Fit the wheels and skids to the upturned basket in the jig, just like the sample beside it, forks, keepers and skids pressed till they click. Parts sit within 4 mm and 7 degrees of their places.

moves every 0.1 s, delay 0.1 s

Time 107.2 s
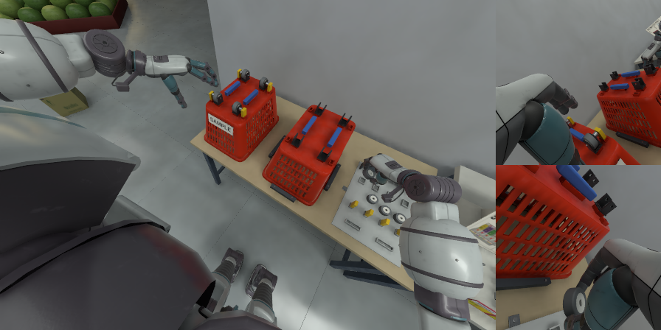C561 R630662329524595520480485597025t521526653i522588655m508555579e606639187 L454600378540591514415542469119t521514652i530370654m506370654e334533286

R488466523502509516500i502484497
R487467524502509516500
R486467524502508517500
R486468526502508517500t502514497i502486497
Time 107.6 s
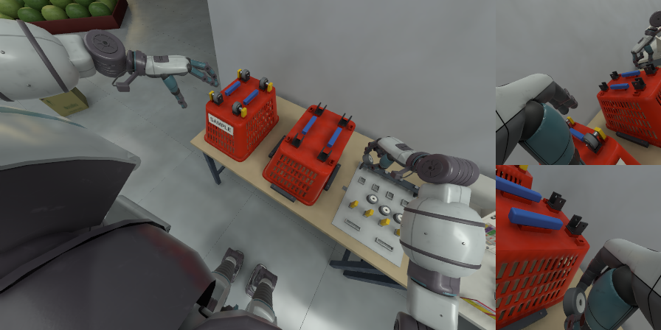C561 R624646339500598521499479598025t521526653i522588655m508556579e604642201 L454600378540591514415542468119t521514652i530370654m506370654e334533286

R485470526502509516500t501509498i501491498m500500499
R484472527502509516500t501507499i501492499
R483473528502509517500t501509499
R483474528502508517500t501511498i501490498
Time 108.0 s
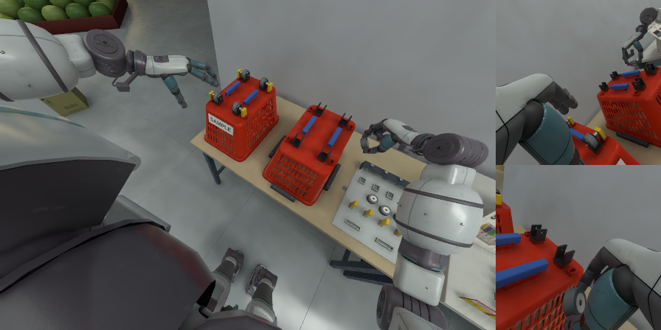C561 R616633350479595524516479596026t521525653i522588655m508556578e600643216 L454600378540591514415542468119t521514652i530370654m506370654e334533286

R483476529502508516500t501513498i501488497e480502537
R482478530502509516500t501514498i502486497
R480479530502509516500t501516497i502485497
R480480531502509516500t502517497i503483497e492496524
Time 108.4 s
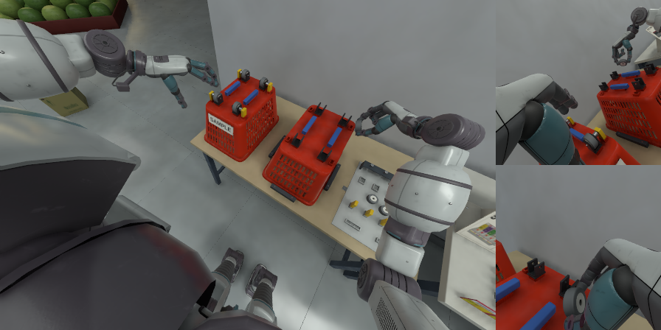C561 R608623363460586530532482593026t521526653i522588655m508556578e592643232 L454600378540591514415542468119t521514652i530370654m506370654e334533286

R480482531502509516500e506492515
R481484532502509516500e505493513
R479488533503509516500e500495514
R476492535503508516500e504493511
